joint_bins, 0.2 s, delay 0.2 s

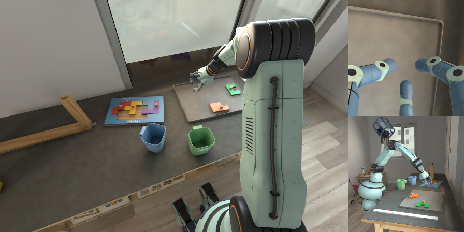R joints 29 30 87 43 43 -23, 574 -216 101, 43 20 -88, 76 -60 24, 30, tips 0 -23 147, 20 12 147, -20 12 146. Torso joints 152. Base. Camera 50 177 636, 56 -27 -79, -44 -90 0

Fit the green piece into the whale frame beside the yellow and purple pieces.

145 140 112 132 139 117 55 128 128 128 128 128 128 128 128 128 128 128 128 128
